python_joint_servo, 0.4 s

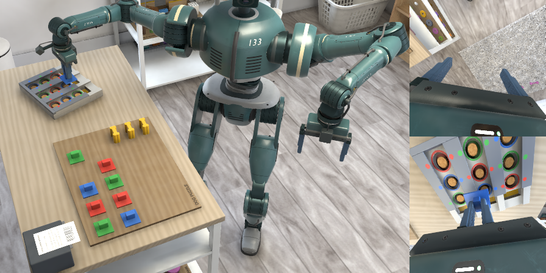R joints 106 129 -96 100 -102 98 7, 122 -652 946, -4 -4 -100, -58 -81 6, 15. L joints -33 129 36 100 121 -81 30, 441 327 1086, 0 0 -100, 0 100 0, 110. Torso joints 393. Base. Camera 1539 248 2092, -72 -18 -67, -26 97 2
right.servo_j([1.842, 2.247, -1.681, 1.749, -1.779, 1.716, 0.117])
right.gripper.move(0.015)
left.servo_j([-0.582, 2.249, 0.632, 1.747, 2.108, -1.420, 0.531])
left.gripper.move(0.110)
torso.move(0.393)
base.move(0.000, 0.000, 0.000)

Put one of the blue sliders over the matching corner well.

right.servo_j([1.803, 2.356, -1.631, 1.580, -1.812, 1.665, -0.211])
right.gripper.move(0.010)
left.servo_j([-0.580, 2.250, 0.632, 1.745, 2.109, -1.422, 0.531])
torso.move(0.392)
